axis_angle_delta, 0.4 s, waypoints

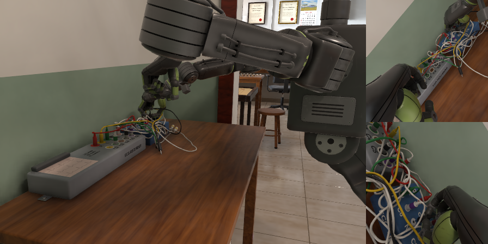R 615 -100 79, 31 -8 -95, 77 60 20, 2, tips 17 34 107, 19 55 109, 7 45 63, -10 44 56, -22 42 51. L 422 149 193, 0 0 -100, -96 26 0, 13, tips 17 -27 106, 18 -67 108, 7 -44 74, -10 -40 66, -21 -39 60. Base. Camera 33 881 333, 40 -89 -23, -91 -41 1

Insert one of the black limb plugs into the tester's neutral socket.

right position: 0.0 -0.1 0.7; rotation: 0.08 1.00 0.01 1.0; gripper: 0.0; thumb: 0.3 2.1 -1.3; index: 0.4 -2.1 -1.5; middle: 0.0 0.0 0.0; ring: 0.0 0.0 0.0; little: 0.0 0.0 0.0
left position: 0.1 0.0 0.0; gripper: 1.3; thumb: 0.1 0.1 0.0; index: 0.0 0.0 0.0; middle: 0.0 0.0 0.0; ring: 0.0 0.0 0.0; little: 0.0 0.0 0.0
base: 0.0 0.0 0.0
